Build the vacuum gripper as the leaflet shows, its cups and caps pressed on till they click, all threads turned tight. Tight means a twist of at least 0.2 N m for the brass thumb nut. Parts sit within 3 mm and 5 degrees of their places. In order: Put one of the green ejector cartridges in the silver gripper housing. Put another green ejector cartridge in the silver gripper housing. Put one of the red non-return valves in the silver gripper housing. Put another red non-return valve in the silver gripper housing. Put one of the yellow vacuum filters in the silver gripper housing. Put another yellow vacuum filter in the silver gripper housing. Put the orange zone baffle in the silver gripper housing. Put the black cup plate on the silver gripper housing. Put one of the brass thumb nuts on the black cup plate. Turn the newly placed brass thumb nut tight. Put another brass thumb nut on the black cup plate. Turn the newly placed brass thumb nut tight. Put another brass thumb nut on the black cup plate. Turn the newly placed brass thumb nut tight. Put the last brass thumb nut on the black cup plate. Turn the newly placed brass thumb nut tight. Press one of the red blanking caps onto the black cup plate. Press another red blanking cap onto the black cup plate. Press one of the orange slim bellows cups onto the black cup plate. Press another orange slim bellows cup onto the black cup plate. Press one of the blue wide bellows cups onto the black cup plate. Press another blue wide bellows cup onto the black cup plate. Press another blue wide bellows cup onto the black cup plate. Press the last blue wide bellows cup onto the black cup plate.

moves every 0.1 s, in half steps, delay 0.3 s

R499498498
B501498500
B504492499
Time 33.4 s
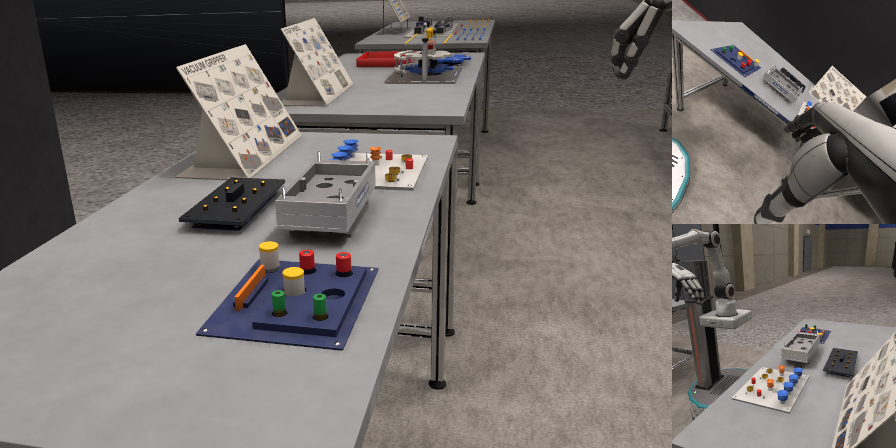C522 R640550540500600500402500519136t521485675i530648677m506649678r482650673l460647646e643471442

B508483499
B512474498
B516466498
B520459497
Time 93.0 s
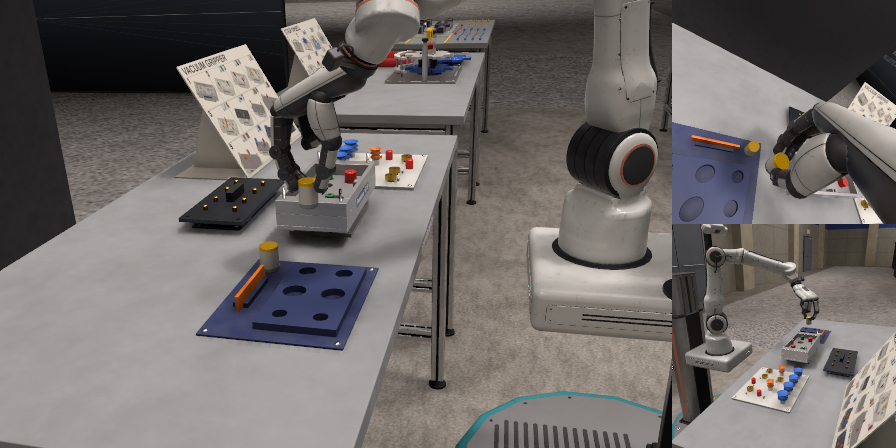C522 R482581500499600499419500559022t521544677i534587678m509588678r486561580l469559572e605496523

R523500596502534499500
R523504596502536499500
R522510594504534499500
R519522578504528499500
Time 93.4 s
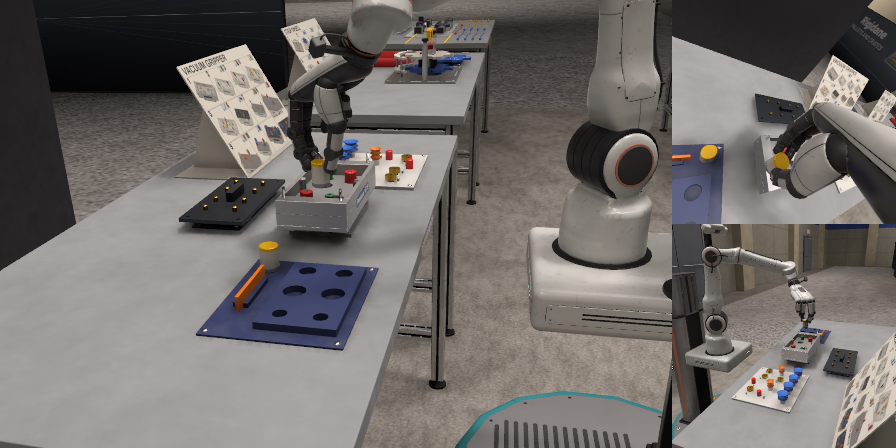C522 R485579518499600499435500576022t521544677i534587678m509588678r485561580l469559572e609496525

R513530559504522499500
R508536533
R504536511502504499500
R503522501
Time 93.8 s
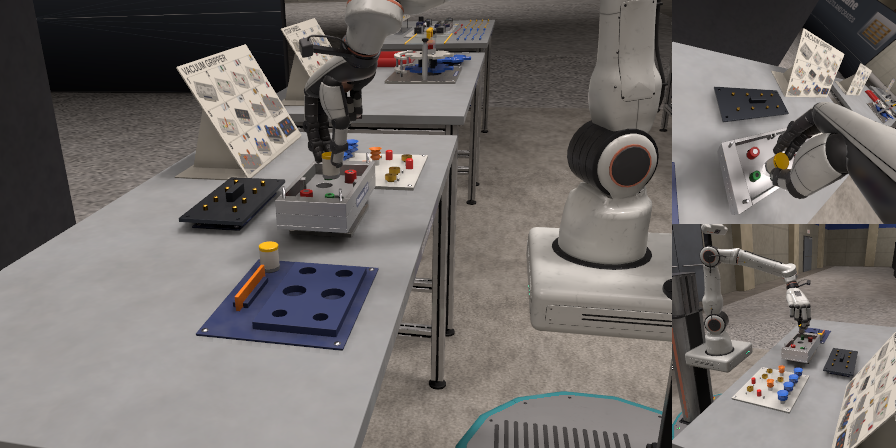C522 R490582538499600499457501590022t521544677i534587678m509588678r485561580l469559572e609496526

hold
hold
hold
R501502502
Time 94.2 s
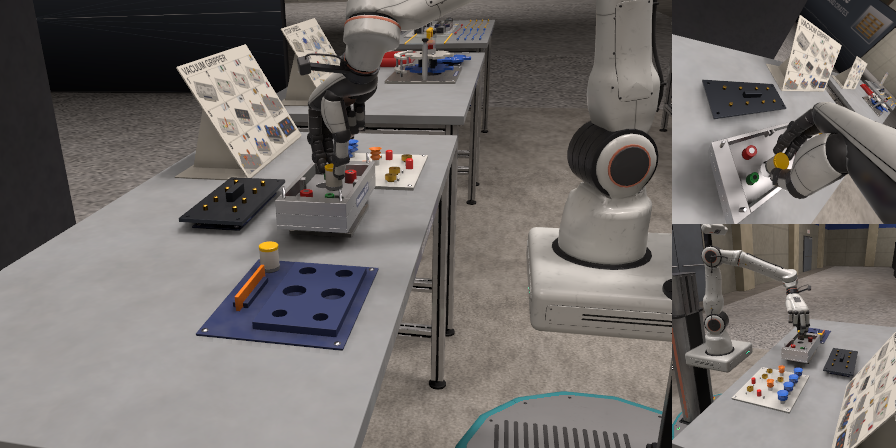C522 R490588541500600500460500592022t521544677i534587678m509588678r485561580l469559572e607496526

R501506504498500501500
R501516504
R503526503498500501500
R503528501
R501522502
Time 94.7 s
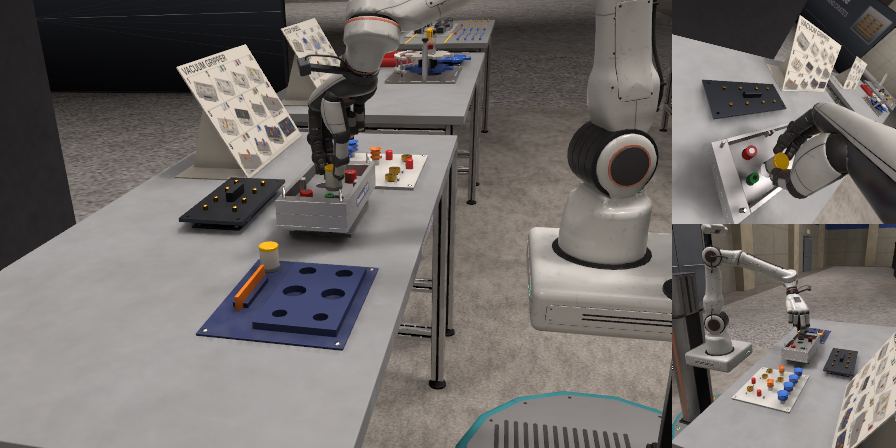C522 R490589541500600499460500592022t521544677i534587678m509588678r485561580l469559572e607496526

R501518502
R503518501
R503518501
R502518499
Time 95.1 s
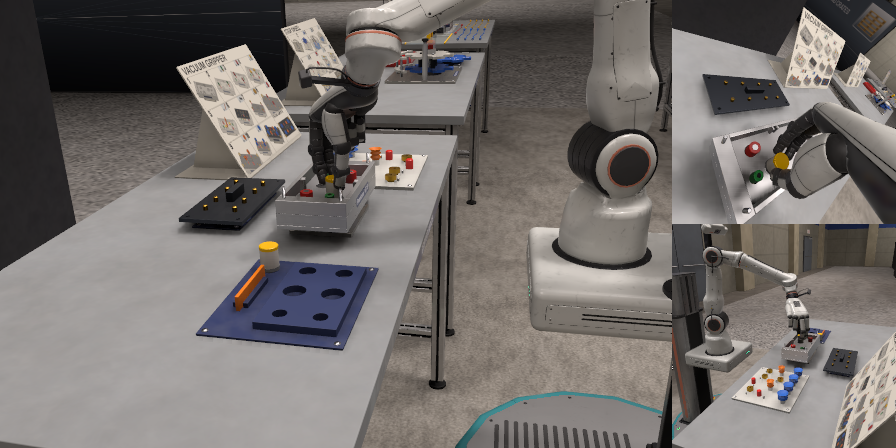C522 R490594542500600499460501592022t521544677i534587678m509588678r485561580l469559572e606496525

hold
hold
hold
Rt502514497i498492498m500494498
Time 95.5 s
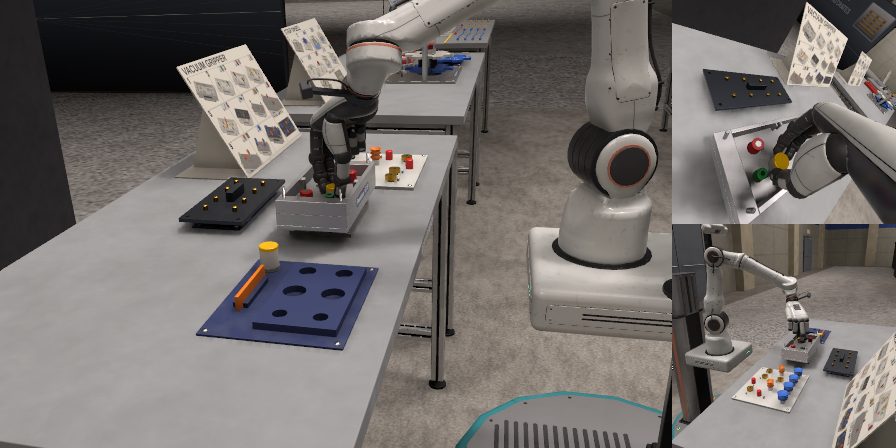C522 R491599542500600499460501592022t521544677i534587678m509588678r485561580l469559572e604496525

Rt501505499i499497499m500498499
R501502502t500499500i500501500m500501500
Rt500499500i500501500
Rt500498500i500502500m500502500
R503500501t500498500i500503500m500503500
